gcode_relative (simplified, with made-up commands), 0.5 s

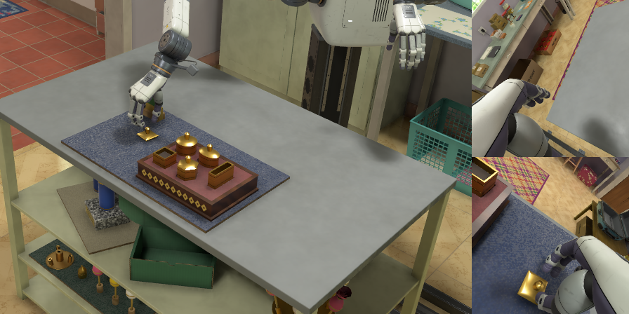R 380 -697 64, 0 0 -100, 55 -84 0, 29, tips 16 25 124, 24 68 125, 6 69 125, -10 40 66, -22 39 59. L 450 -29 290, 0 0 -100, -100 0 0, 96, tips 15 12 123, 21 -106 124, 4 -106 125, -13 -107 122, -28 -104 102. Base. Camera 2106 -820 1087, -82 18 -55, 17 98 7

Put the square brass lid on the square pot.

T1 G91 G1 X-0.2 Y-0.1 Z-20.6 A0.0 B0.1 C0.3 S11.9
T1 M100 (thumb) -0.6 4.6 0.0
T1 M100 (index) 0.0 -4.8 0.1
T1 M100 (middle) 0.0 -6.1 0.1
